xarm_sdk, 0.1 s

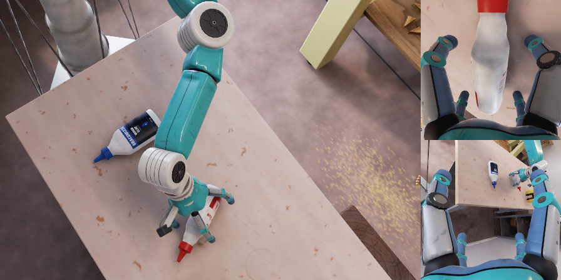R 431 -103 316, -9 82 -56, 98 16 8, 126, tips 0 -73 123, 72 0 123, 0 72 123, -72 0 123. L 585 500 39, 11 36 -93, 48 -84 -27, 116, tips 0 65 123, 64 0 123, 0 -64 123, -65 0 123. Camera 860 553 1209, -35 -5 -93, -16 99 1
right.set_servo_cartesian([430.8, -102.8, 316.0, 171.9, -55.6, 105.8])
right.set_gripper_position(850)
right.move_thumb(0.0, -72.5, 123.2)
right.move_index(72.4, 0.0, 123.3)
right.move_middle(0.0, 72.4, 123.3)
right.move_ring(-72.4, 0.0, 123.3)
left.set_servo_cartesian([584.9, 500.1, 38.7, -163.9, -15.5, 25.4])
left.set_gripper_position(779)
left.move_thumb(0.0, 64.6, 123.2)
left.move_index(64.1, 0.0, 123.2)
left.move_middle(0.0, -64.4, 123.4)
left.move_ring(-64.8, 0.0, 123.4)

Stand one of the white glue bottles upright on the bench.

right.set_servo_cartesian([430.9, -103.0, 316.0, 171.9, -55.6, 105.9])
left.set_servo_cartesian([585.4, 502.0, 33.5, -163.9, -15.7, 25.3])
left.set_gripper_position(780)
left.move_thumb(0.0, 64.2, 123.3)
left.move_index(64.5, 0.0, 123.1)
left.move_middle(0.0, -65.2, 123.0)
left.move_ring(-65.2, 0.0, 123.1)
